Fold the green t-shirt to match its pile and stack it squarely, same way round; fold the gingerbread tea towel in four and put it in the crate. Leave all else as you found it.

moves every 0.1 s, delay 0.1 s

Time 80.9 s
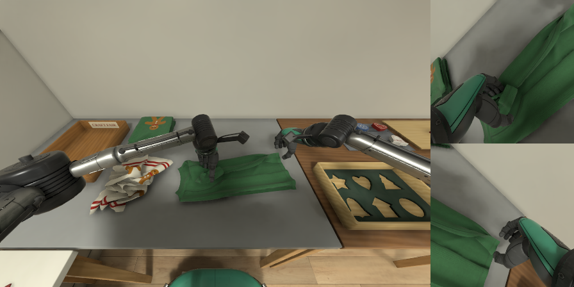C545 R563604342498600505479495598036t515523624i521574625m504574625r487574621l472576609e624555250 L498613325500594466501466406060t515491624i521416625m504416625r488415622l473413609e419563285 E500536

R480497499504482501500t500501500m500498500l500498500
R479497499505482501500i500499500m500499500r500497500l500497500
R479497499505483502500t500507499i500496500m500497500
R480498498504483502500t500503500m500495500r500496500l501496500
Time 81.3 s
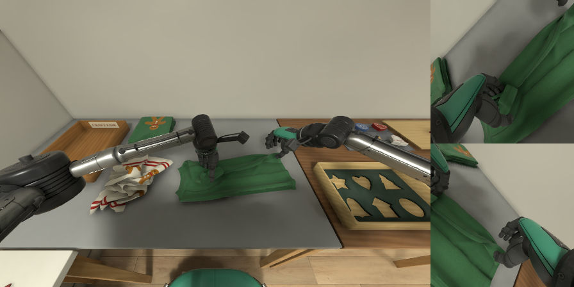C545 R555602342495599511455488588034t515523624i521572625m504573625r487570621l472572609e623556251 L498613325500594466501466406060t515491624i521416625m504416625r488415622l473413609e419563285 E500536

R481499499503483503500i500496500
R481499499503484503500t500501500i500496500m500495500r500497500l500497500
R481500499503485503500t500503500i500499500m500499500
R480501500503485503500t501509498i500496499m500499499r500498500l500497500
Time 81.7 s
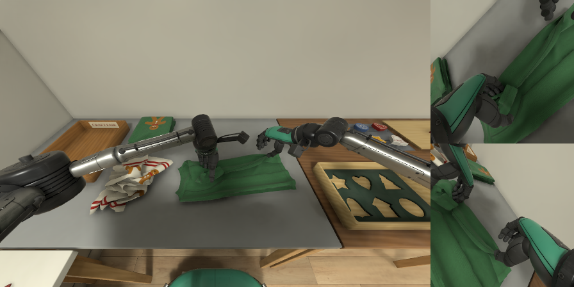C545 R546602341489598513435483574025t515527624i521567625m504567625r487567621l472569609e622558253 L498613325500594466501466406060t515491624i521416625m504416625r488415622l473413609e419563285 E500536

R480502500503484504500t500502500i500497500m500497500r500498500l500498500
R478503500503483504500t500502500i500498500m500498500r500497500l500497500
R478505501503483504500t499497502i500501501m500500501r500498500
R477506501503482505500t499499500i500499500m500499500r500497500l500497500
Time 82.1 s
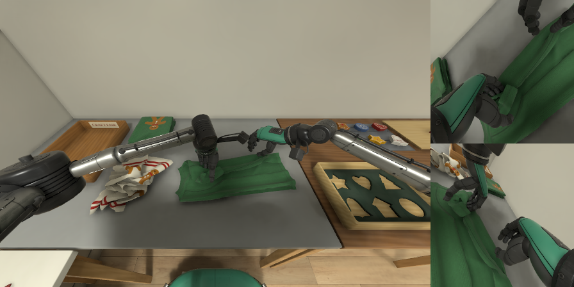C545 R537603341480597513421476556018t516532624i521564625m504565625r487564621l472566609e618563257 L498613325500594466501466406060t515491624i521416625m504416625r488415622l473413609e419563285 E500536

R477507501503482505500t500504499i500497500m500498500e486512514
R478507501503483505500t500502500i500498500l500498500
R479507501502485505500t500499500i500501500m501500500r500498500
R480508500502486504500t500504499i500498499m500499499r500497500l500498500
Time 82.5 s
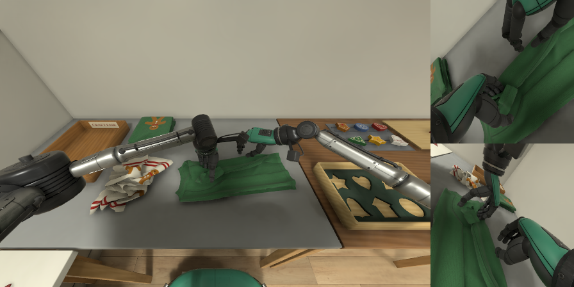C545 R527606341470595511411468534015t515533624i521563625m504563625r487561621l472563609e611568263 L498613325500594466501466406060t515491624i521416625m504416625r488415622l473413609e419563285 E500536

R483508501502487503500t500501500i500498500m500498500r500498500
R485508501502490503500t500503501i500497501m500496501r500497500l500497500
R489508501501493503500i500497501m500496501
R493508500500495501500t500503500i500496500m500495500r500499500
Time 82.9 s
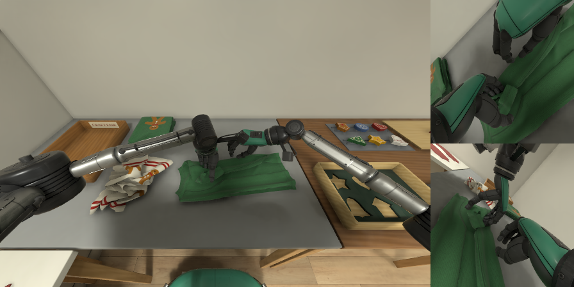C545 R520610341464593507409463518011t515534624i521561626m504561626r487558622l472560609e605573267 L498613325500594466501466406060t515491624i521416625m504416625r488415622l473413609e419563285 E500536

R496508500t500506498i500496499m500498499
R498510500t500501500i500498500m500498500
R499511500t500505499i500497499m500499499
R499511500t501509497i500495498m500497499
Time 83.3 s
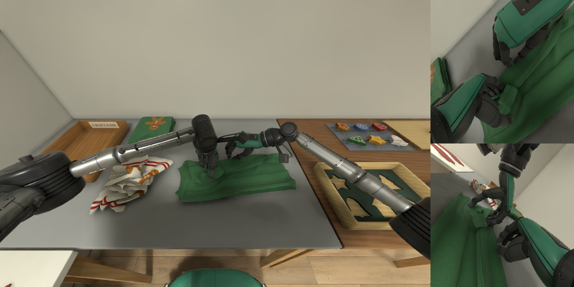C545 R518614341463593506408463515004t515538624i521557625m504557625r487558621l472559609e603575268 L498613325500594466501466406060t515491624i521416625m504416625r488415622l473413609e419563285 E500536

R499511499t500498500i500501500m499500500
R499510499i500502501m500501501
R499507500i500502501
R500505500t500496501
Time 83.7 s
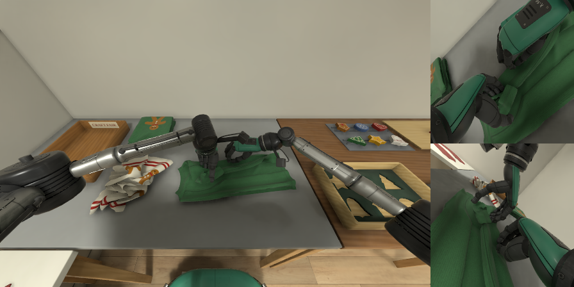C545 R518618341463593506408463515002t515540623i521556625m504557625r487558621l472559609e602576267 L498613325500594466501466406060t515491624i521416625m504416625r488415622l473413609e419563285 E500536

Rt499496502
R500504500500500500500t499494503
Rt499493503
Rt499492503
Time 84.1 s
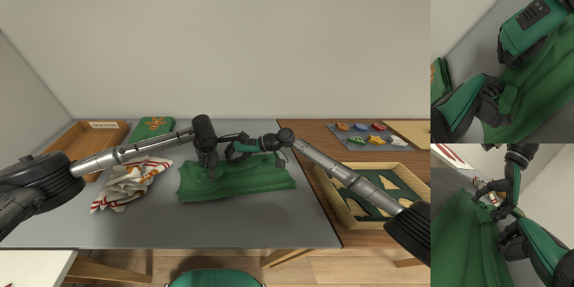C545 R518618342463593506408463515000t516542623i521557625m504557625r487558621l472559609e601577268 L498613325500594466501466406060t515491624i521416625m504416625r488415622l473413609e419563285 E500536

R499504500500500500500t499491502 L500500500
Rt498490502 L500500499
Rt498489502 L500500497
Rt498489502 L500499495
Rt498488502 L500499493499500500500
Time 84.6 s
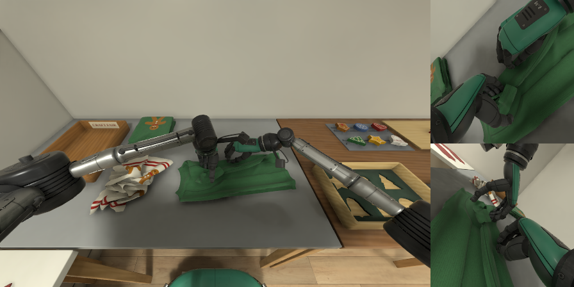C545 R518618342463593506409462515002t516540624i521557625m504557625r487558621l472559609e601577268 L498613324501594466501466406060t515491624i521416625m504416625r488415622l473413609e419563285 E500536

L500499491
Rt498488503 L500499490498500500500
Rt498488503 L500499489
Rt498487503 L500500490
